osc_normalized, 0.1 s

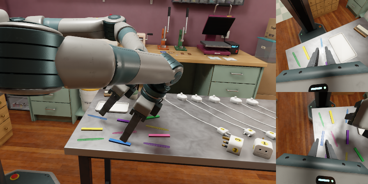R 603 -114 42, -41 10 -91, 24 97 0, 28. L 501 38 43, -53 16 -83, 29 96 0, 26. Camera 655 -669 434, -3 92 -40, 100 6 5

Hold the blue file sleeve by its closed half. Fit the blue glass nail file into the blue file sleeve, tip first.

[0.008, -0.002, -0.019, 0.000, 0.000, 0.000, 0.55, 0.000, 0.000, -0.025, -0.007, 0.013, 0.000, 0.59]
